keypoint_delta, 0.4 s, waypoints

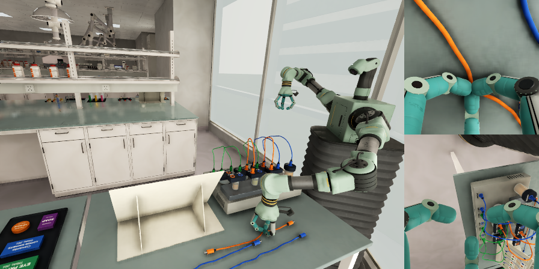R 553 258 1303, -7 97 -25, -25 -26 -93, 40, tips 0 -28 132, 24 14 133, -24 14 133. L 286 659 658, 0 100 0, 34 0 -94, 1, tips 0 8 133, 7 -4 132, -8 -4 132. Base. Camera 658, 1 33 94, 100 -4 0

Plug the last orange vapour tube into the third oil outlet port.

R499500499499499497502501505t500500500i500500500m500500500 L500484500505500490498500510t500483485i478512478m522512479 B500500500
